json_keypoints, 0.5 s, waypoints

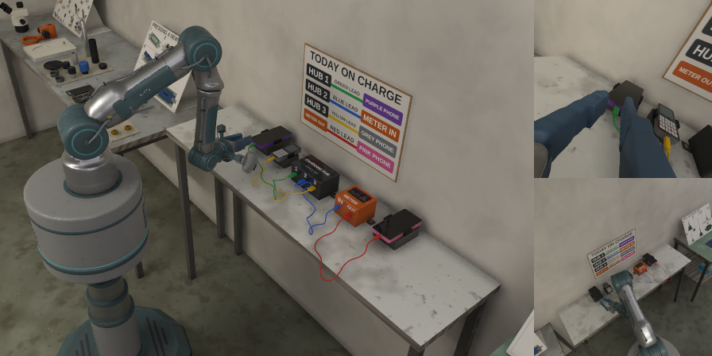R 587 151 934, 82 53 -23, 56 -82 10, 24. Base. Camera -7 -1445 2024, 31 74 -59, 92 -38 1
{"arm": {"points": [489.1, 87.6, 961.5, 575.0, 169.1, 931.9, 599.5, 133.0, 936.1]}, "base": [0.0, 0.0, 0.000]}

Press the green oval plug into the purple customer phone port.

{"arm": {"points": [492.5, 90.6, 951.3, 579.4, 171.0, 922.0, 603.4, 134.6, 926.1]}, "base": [-0.2, 0.7, 0.000]}
